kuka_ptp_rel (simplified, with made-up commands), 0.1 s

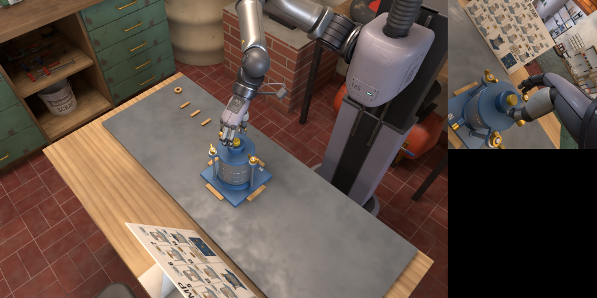R joints 135 51 52 112 -95 -53 52, 524 -133 1064, 2 0 -100, 99 17 2, 44, tips 13 11 104, 20 68 106, 5 68 105, -8 34 56. Torso joints 782. Base. Camera 937 292 1755, -41 -47 -78, -73 68 -3

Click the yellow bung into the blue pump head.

PTP_REL {A1 2.07, A2 0.86, A3 0.39, A4 1.14, A5 1.47, A6 -1.65, A7 -0.41}
GRIP(59.9)
